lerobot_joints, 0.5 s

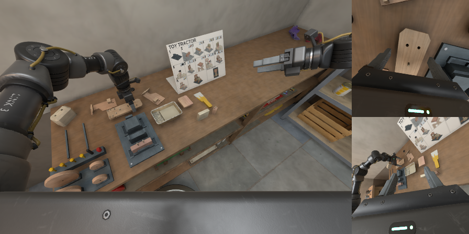R joints 74 71 -55 107 -53 22 -58, 557 -317 1122, 43 75 -51, 43 -66 -61, 70. L joints 91 19 -124 61 -60 16 -104, 637 270 816, 0 0 -100, -87 -50 0, 97. Torso joints 728. Base. Head 0 55. Camera 123 0 1413, 57 0 -82, 0 -100 0
{"right_j1.pos": 73.8, "right_j2.pos": 70.7, "right_j3.pos": -54.8, "right_j4.pos": 107.3, "right_j5.pos": -53.2, "right_j6.pos": 22.1, "right_j7.pos": -57.7, "right_grip.pos": 63, "left_j1.pos": 90.8, "left_j2.pos": 18.8, "left_j3.pos": -123.7, "left_j4.pos": 60.7, "left_j5.pos": -60.3, "left_j6.pos": 16.4, "left_j7.pos": -103.9, "left_grip.pos": 88, "t1.pos": 727.7, "forward.pos": 0.0, "left.pos": 0.0, "turn_left.pos": 0.0, "pan.pos": -0.1, "tilt.pos": 55.0}

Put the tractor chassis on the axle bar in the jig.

{"right_j1.pos": 73.8, "right_j2.pos": 70.7, "right_j3.pos": -54.8, "right_j4.pos": 107.3, "right_j5.pos": -53.2, "right_j6.pos": 22.1, "right_j7.pos": -57.7, "right_grip.pos": 63, "left_j1.pos": 89.2, "left_j2.pos": 18.3, "left_j3.pos": -124.1, "left_j4.pos": 59.2, "left_j5.pos": -59.2, "left_j6.pos": 16.1, "left_j7.pos": -104.3, "left_grip.pos": 52, "t1.pos": 727.7, "forward.pos": 0.0, "left.pos": 0.0, "turn_left.pos": 0.0, "pan.pos": -0.1, "tilt.pos": 54.9}
